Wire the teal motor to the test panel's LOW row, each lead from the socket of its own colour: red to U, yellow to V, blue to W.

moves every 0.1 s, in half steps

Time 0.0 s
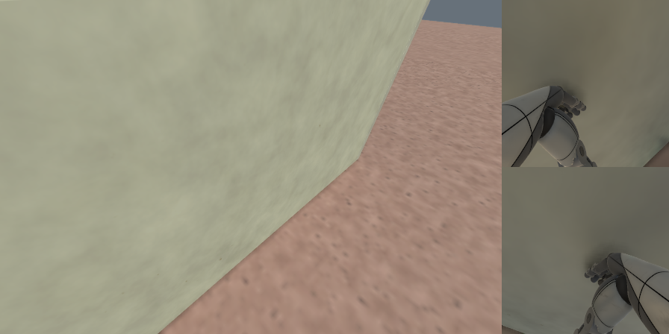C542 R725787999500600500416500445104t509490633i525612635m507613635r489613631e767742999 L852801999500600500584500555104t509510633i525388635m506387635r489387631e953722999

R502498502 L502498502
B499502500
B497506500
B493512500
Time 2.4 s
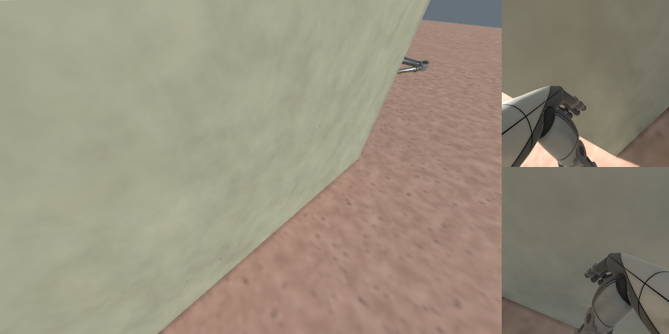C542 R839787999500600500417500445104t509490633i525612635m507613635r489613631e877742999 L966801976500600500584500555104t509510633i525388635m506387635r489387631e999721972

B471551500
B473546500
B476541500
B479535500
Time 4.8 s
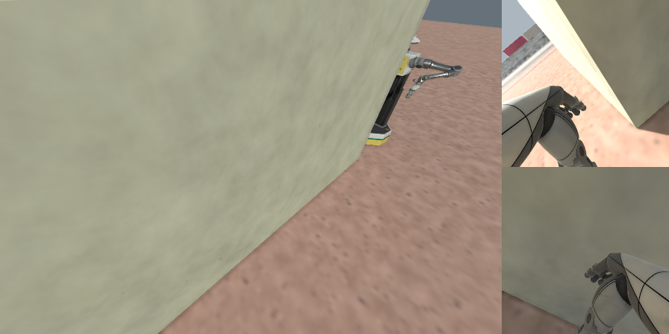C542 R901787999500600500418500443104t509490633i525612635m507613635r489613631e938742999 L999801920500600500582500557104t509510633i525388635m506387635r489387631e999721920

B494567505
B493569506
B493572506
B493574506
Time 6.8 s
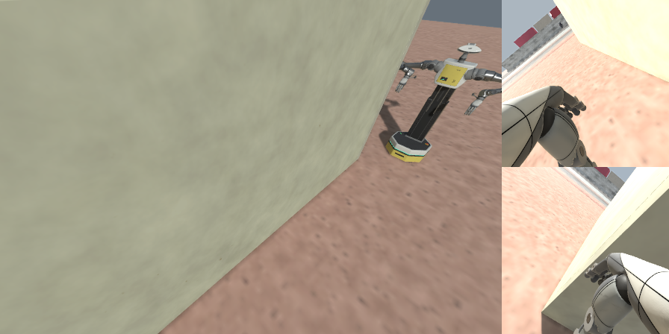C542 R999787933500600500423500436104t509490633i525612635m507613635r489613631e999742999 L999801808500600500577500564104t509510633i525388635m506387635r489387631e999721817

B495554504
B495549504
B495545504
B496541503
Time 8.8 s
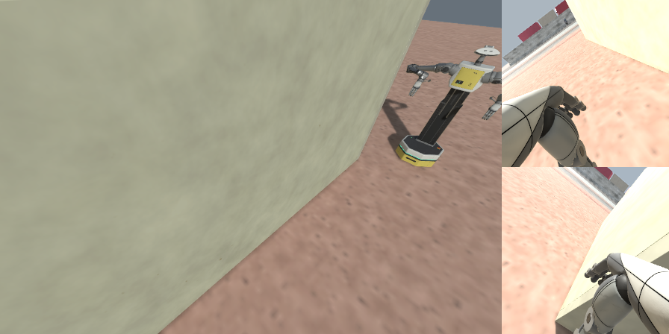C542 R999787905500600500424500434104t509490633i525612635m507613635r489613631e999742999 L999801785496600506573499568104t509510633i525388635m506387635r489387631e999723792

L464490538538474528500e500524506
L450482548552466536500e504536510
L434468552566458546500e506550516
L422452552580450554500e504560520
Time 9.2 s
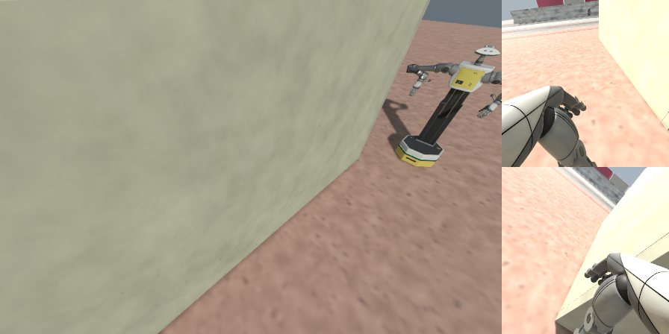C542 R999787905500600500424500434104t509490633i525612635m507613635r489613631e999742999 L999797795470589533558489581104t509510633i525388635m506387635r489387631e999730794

L414430544594444560500e502566522
L410408528610438564500e496578524
L412388502624434568500e490586524
L420374470638432572500e484592526
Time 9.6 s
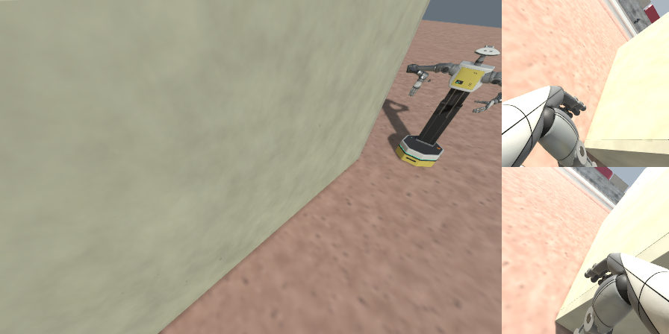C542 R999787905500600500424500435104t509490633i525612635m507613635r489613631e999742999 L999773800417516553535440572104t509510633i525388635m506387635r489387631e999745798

L436370436650434576500e474596526
L454378406660438578500
L474398380666446580500
L488424364672454582500
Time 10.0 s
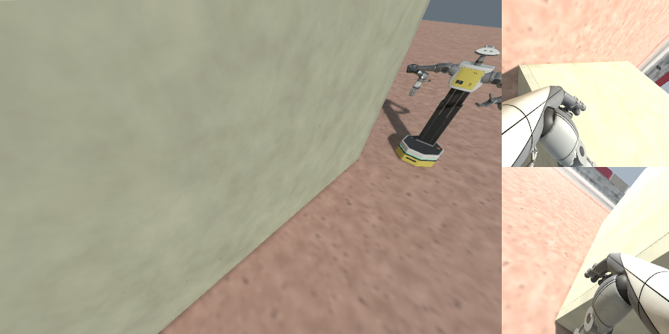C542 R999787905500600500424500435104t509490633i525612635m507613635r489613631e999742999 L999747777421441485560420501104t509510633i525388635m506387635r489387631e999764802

L496456362674460584500
L494492370672466582500e430562480
L488524388666472578500e426552472
L478548414662476574500e422542464
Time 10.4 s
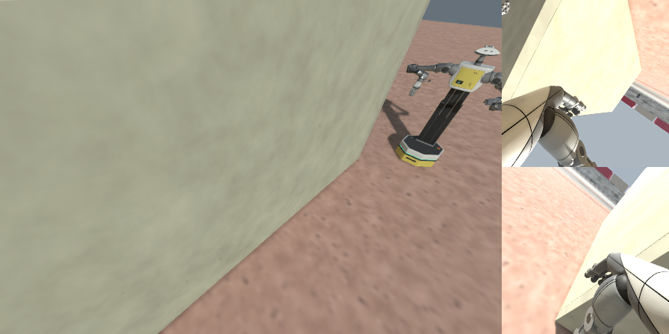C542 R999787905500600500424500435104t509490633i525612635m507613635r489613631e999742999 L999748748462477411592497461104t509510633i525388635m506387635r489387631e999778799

L466568446652476564500e422530456
L458578478642476554500e424518452
L454582504632476542500e426510452
L454582526618478532500e430504456
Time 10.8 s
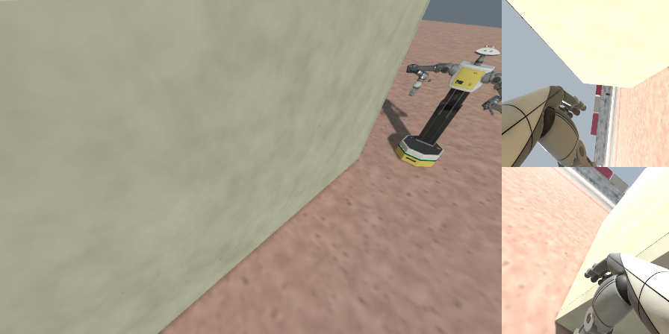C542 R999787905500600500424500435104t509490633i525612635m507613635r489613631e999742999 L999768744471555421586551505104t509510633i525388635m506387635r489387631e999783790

L458576542604476520500e434500458
L464568550592476512500e440496462
L472556552578478504500e446494466
L482546550562480500500e456494472
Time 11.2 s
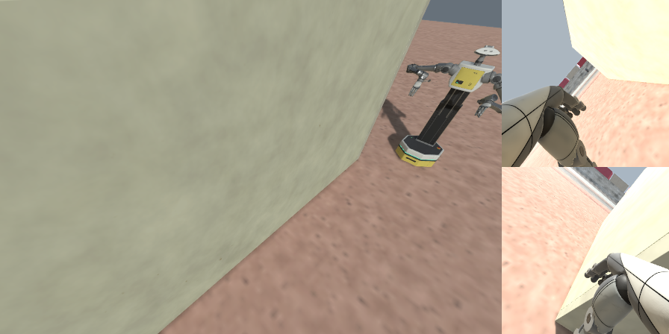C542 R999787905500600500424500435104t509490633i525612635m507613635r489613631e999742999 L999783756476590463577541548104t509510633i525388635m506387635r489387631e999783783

L490534544548484496500e462494478
L494524536536488496500e470494482
L498516526524492496500e480496488
L500508514512496498500e488496492
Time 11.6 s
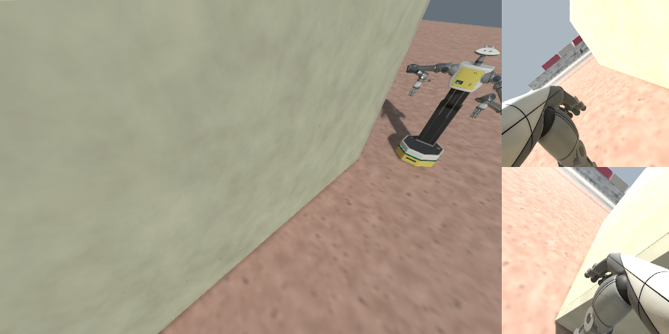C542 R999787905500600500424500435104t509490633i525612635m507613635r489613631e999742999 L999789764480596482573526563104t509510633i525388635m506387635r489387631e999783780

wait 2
L502498500500500500500
L502498500
hold
R506498496496502498500
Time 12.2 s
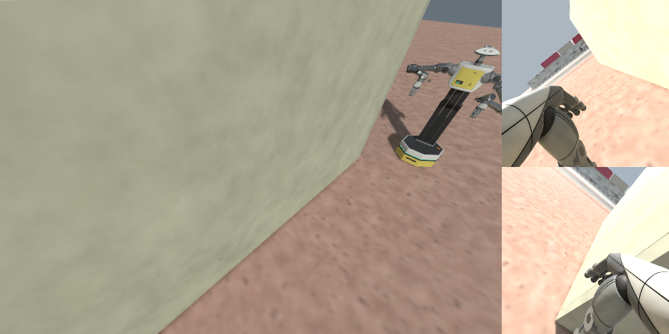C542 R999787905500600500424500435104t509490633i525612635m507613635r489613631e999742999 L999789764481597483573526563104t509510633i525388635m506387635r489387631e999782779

R512498488490504492500e500504498
R520496476482508486500e498504496
R530494462474512478500e496506492
R538490452466516468500e500518492
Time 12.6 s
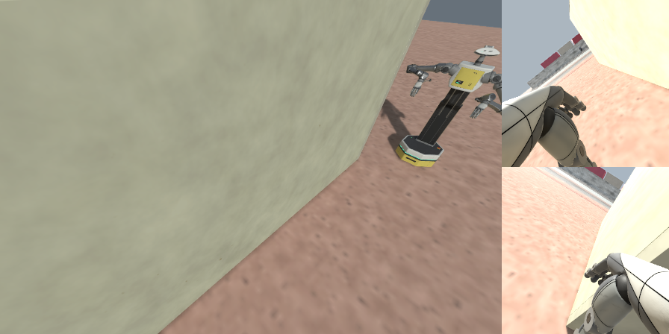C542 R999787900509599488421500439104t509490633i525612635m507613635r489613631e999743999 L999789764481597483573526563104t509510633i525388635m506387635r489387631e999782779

R544482442458520458500e500516492
R548472434452526448500e500520492
R548460428446532440500e500522492
R546446426442536428500e502526490
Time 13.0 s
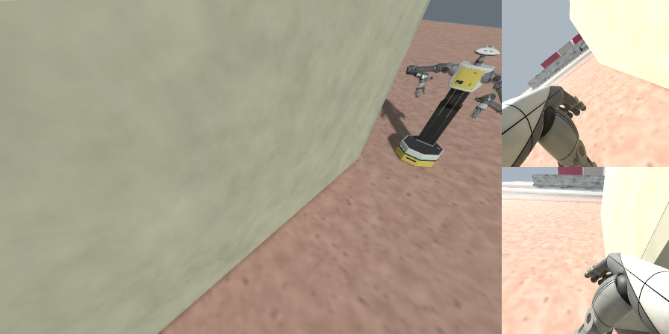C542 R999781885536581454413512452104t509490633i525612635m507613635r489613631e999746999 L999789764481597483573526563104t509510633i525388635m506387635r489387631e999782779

R540432426440540416500e502530492
R526418430438542406500e502530488
R508408438436546394500e504534488
R486402450436546384500e504534486
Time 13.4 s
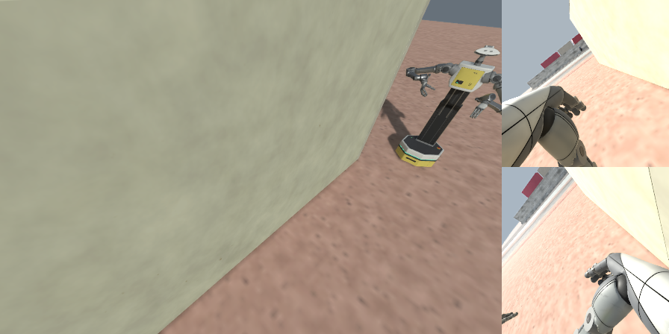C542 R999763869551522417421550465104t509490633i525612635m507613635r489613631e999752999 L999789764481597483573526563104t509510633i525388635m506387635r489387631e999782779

R462406462436546374500e504536484
R438416476436546366500e504538482
R416434490436546360500e504540480
R398458504436544356500e504540480
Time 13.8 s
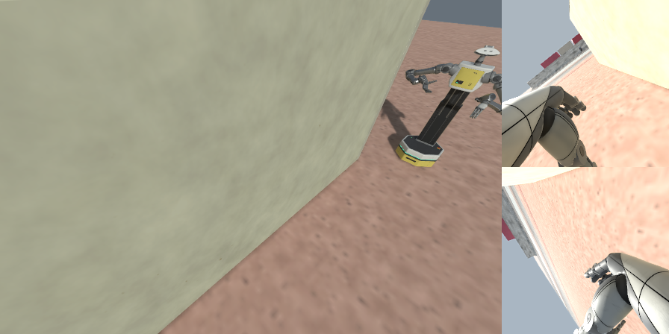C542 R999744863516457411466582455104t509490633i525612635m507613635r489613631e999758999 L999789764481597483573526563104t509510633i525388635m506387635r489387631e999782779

R388484514434542354500e504538478
R394514518430538352500e502540472
R410550512428534346500e498544464
R440576500426532344500e494546454
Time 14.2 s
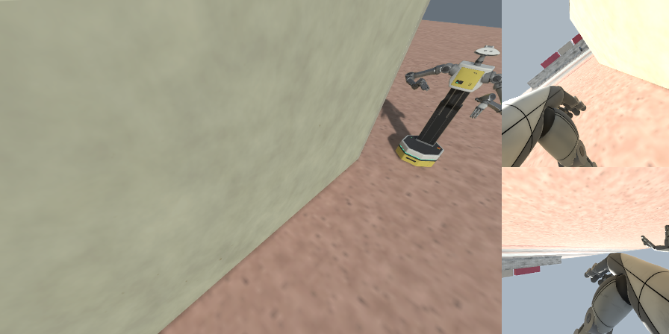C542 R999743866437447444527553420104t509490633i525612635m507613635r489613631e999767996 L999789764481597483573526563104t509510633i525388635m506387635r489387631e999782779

R466606488430532346500e492544450
R488622484436534352500e492542446
R500608488442538362500e490536448
R508576496448542376500e488528452
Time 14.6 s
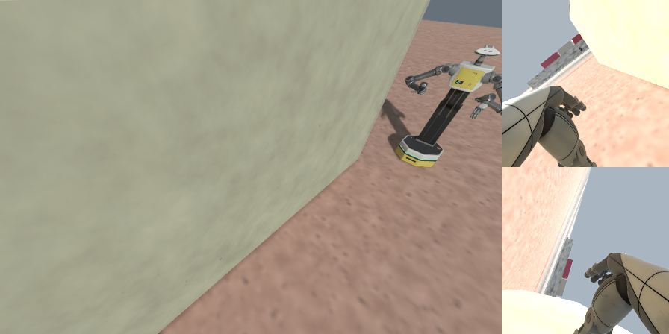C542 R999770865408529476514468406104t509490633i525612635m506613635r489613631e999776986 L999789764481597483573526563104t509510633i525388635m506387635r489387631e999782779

R514550502454542390500e486520456
R524538504462540404500e488516460
R536534502472536416500e488514462
R544532500480532426500e490512464
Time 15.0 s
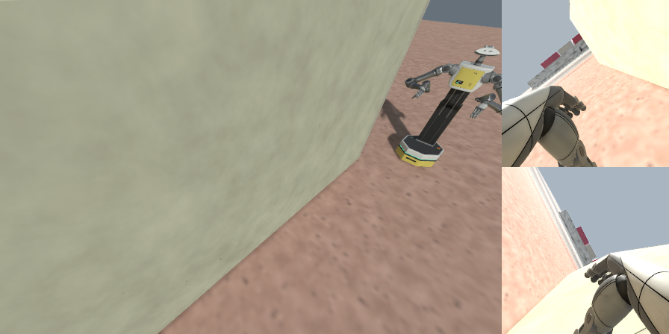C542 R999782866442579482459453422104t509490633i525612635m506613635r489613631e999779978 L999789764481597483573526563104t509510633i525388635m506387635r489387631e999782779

R546528500486526438500e490510468
R544522500492520450500e492506474
R538516502496516460500e492504478
R530510502498512470500e492502482
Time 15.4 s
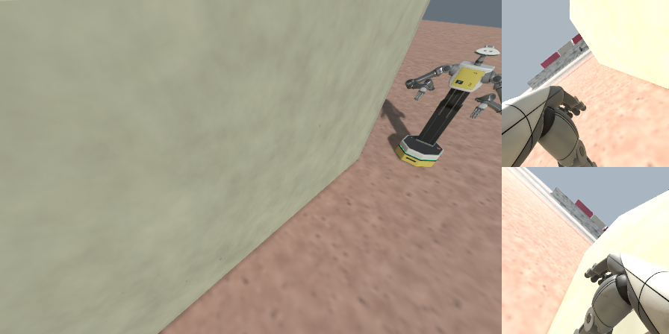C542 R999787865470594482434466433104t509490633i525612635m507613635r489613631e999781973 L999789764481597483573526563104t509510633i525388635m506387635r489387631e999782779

R520506502500508480500e494502486
R512502500e496500490
R506498502500502498500
R502498502
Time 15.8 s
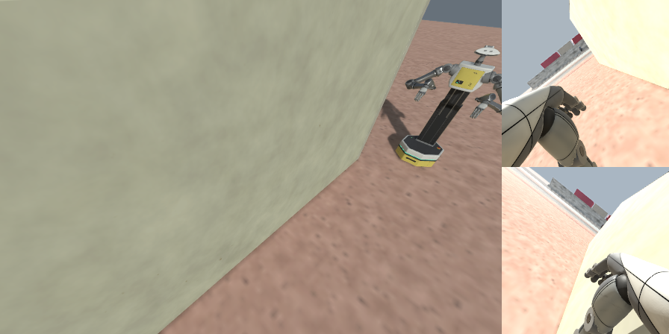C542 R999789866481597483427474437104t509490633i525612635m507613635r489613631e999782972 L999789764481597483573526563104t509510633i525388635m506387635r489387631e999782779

hold
hold
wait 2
R504496502
hold
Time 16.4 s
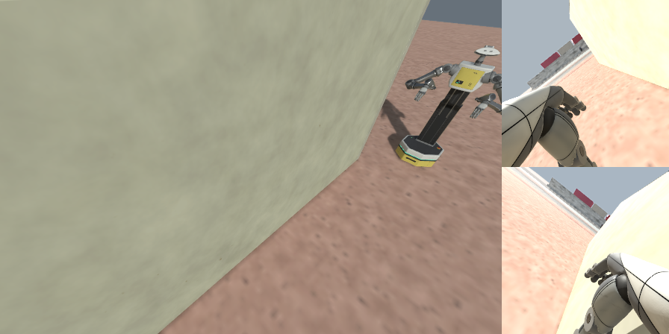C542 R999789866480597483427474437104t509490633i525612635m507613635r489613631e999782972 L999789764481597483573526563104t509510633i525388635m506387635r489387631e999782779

hold
hold
Re508514492
Re532544472
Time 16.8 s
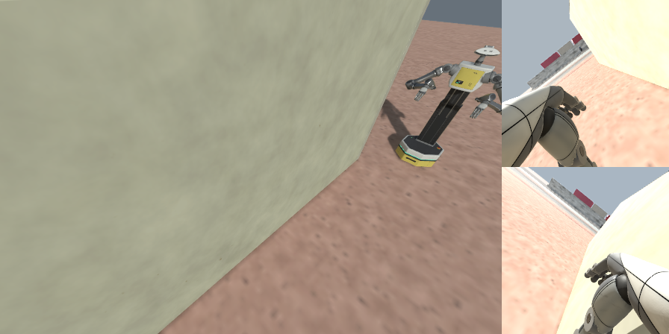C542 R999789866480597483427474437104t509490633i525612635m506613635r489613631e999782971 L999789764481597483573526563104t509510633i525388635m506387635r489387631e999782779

Re554570454
Re566576442
Re568570434
Re570564428
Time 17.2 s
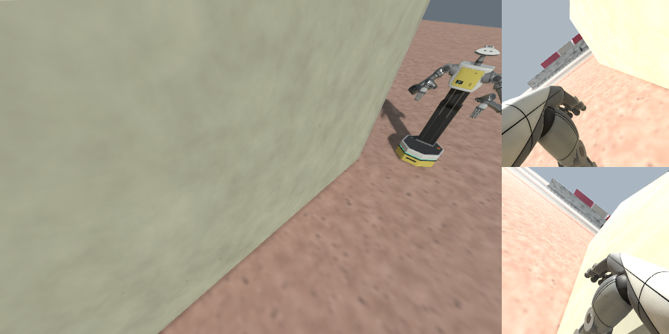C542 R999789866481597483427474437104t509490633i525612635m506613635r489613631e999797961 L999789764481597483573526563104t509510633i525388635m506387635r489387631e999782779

Re568558422
Re568550416
Re568542412
Re568532408
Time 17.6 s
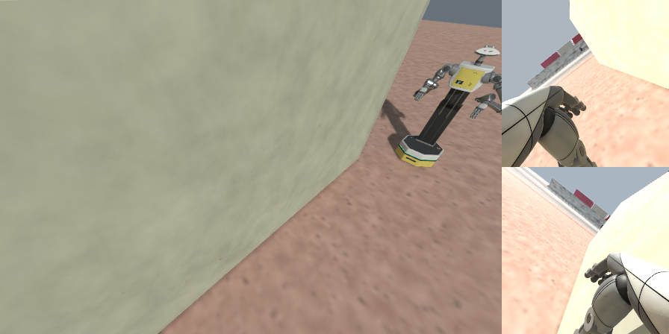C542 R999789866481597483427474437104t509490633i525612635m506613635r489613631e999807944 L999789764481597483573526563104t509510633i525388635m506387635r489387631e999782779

R500498502e566524406 L502498502
Re548514426
hold
hold
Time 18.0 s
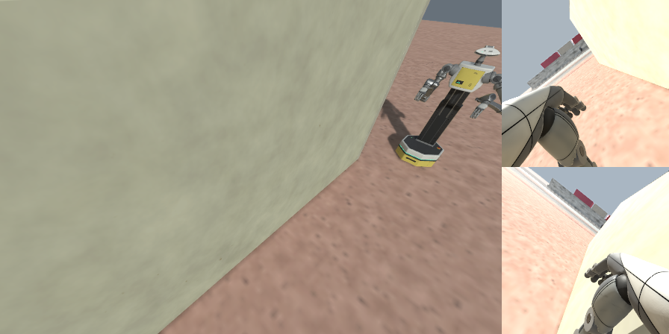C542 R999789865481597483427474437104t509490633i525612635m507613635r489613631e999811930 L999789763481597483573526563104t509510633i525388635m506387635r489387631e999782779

R500500504
hold
hold
R502502502 L502502502
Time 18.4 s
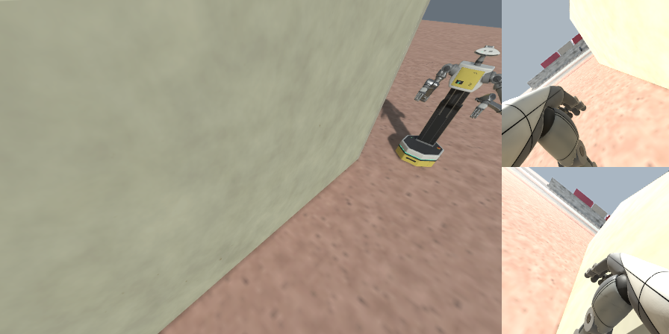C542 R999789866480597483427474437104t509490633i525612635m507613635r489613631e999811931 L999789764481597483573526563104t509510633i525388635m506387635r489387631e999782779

R500512502e500512496 L500512502e496514500
R500524502e498528494 L500524502e496528498
R500538502e496540496 L500538502e496540498
R500546502e502544500 L500546502e500546502
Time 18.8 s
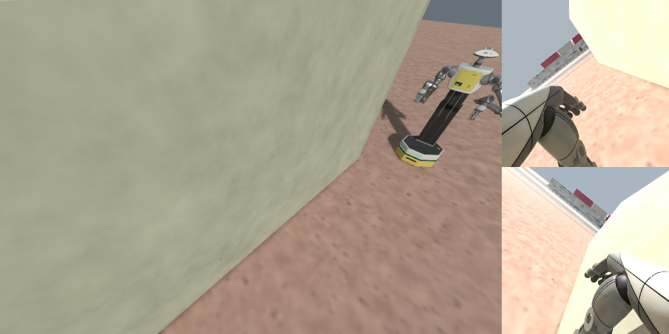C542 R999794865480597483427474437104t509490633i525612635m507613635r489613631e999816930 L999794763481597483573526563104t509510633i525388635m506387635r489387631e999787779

R502554504e508546504 L502554504e500550506
R502550504e506546504 L502550504e500548504
R502546502e500544500 L502544502e498546500
R500542502e496544498 L500540502e496544498
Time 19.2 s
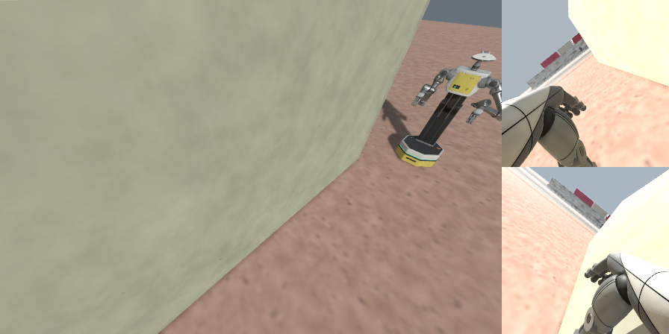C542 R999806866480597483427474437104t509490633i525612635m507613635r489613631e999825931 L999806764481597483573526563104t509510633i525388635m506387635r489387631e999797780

R500542502e496544498 L500542502e496544498
R500542502e498544498 L500542502e498544498
R500542502e498544498 L502542502e498544498
R502544502e500544498 L502544502e498546500
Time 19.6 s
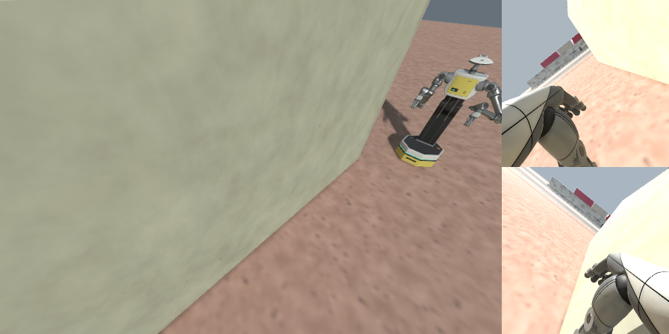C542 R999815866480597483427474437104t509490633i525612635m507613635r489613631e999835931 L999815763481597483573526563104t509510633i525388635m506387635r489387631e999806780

R502542502e498544498 L500542502e498544500
R500542502e498542498 L500542502e496544498
R500542502e496542498 L500540502e496544498
R500542502e498544498 L502542502e498544498
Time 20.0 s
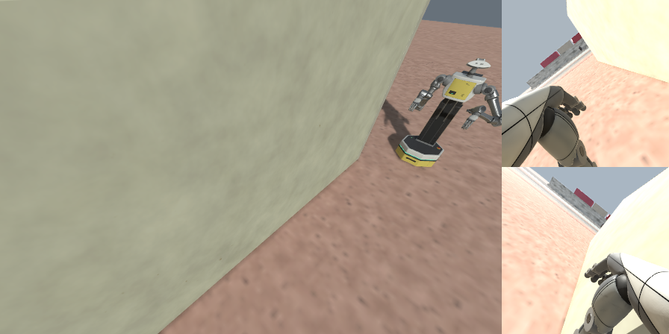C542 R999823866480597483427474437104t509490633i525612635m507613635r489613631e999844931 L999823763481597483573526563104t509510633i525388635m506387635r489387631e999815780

R502540502e496544498 L500540504e496544498
R502534502e492542494 L500534504e494540494
R500522502e490532494 L500522502e494532492
R500510502e492516496
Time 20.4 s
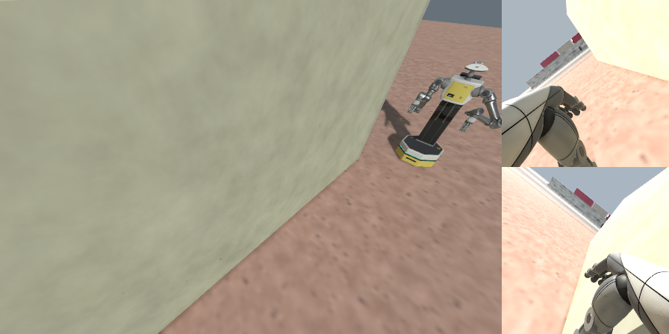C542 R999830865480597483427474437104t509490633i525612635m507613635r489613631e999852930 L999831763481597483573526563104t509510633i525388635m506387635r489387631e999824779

Re498502498
hold
hold
hold
hold
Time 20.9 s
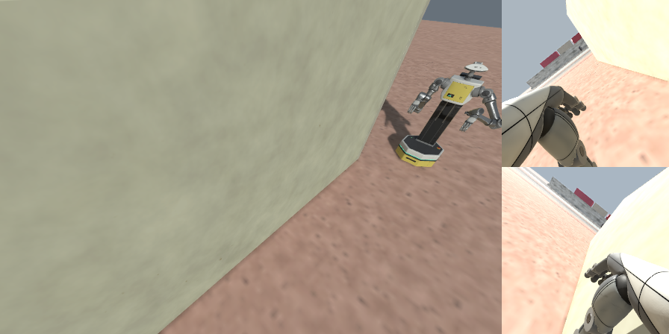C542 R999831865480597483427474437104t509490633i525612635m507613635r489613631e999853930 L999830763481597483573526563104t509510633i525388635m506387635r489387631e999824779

B502500500
B504500500
B508500500
B512500500
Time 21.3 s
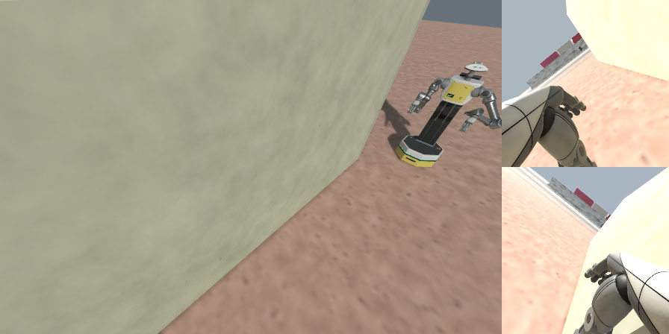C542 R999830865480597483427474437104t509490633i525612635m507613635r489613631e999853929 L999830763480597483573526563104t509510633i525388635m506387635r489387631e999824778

B516500500
B519500500
B523501500
B526501499
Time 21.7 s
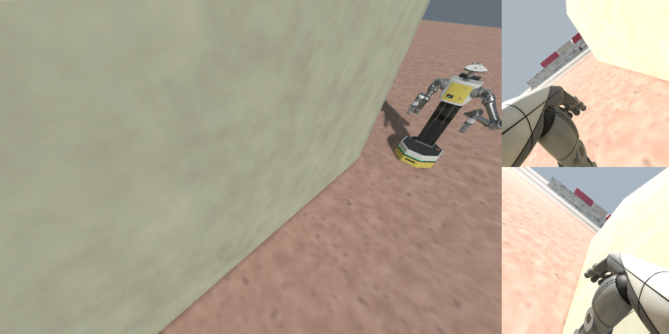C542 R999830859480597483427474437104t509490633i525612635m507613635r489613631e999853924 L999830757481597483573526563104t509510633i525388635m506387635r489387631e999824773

B530500499
B533500500
B536500500
B539501499
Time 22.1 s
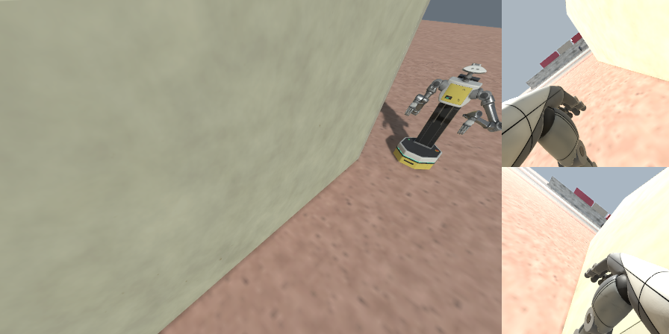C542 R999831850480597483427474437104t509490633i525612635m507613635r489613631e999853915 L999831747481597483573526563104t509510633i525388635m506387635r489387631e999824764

B542501499
B545501500
B548500500
B551500499
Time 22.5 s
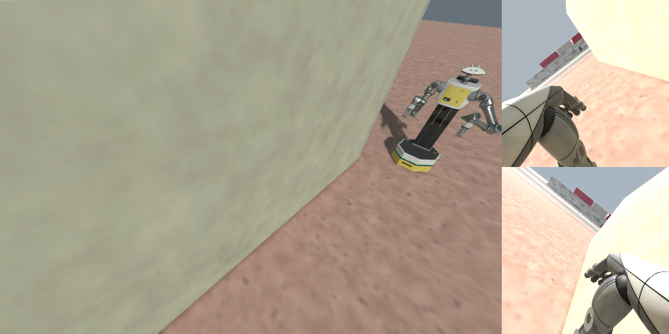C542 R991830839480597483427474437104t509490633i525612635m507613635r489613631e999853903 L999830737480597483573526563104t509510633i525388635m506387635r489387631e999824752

B553501499
B555501499
B558501500
B561501499
